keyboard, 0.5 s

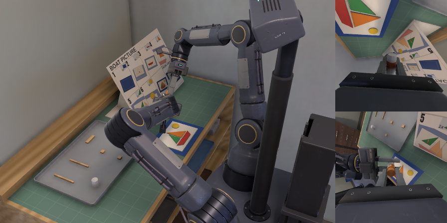R -2 865 1302, -28 77 -57, -19 54 82, 23. L -22 922 1281, -6 57 82, -96 -27 11, 23. Base. Camera 1053, -1 60 80, 100 1 0

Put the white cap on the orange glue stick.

R> k3 e8 l6 x3 L> x23
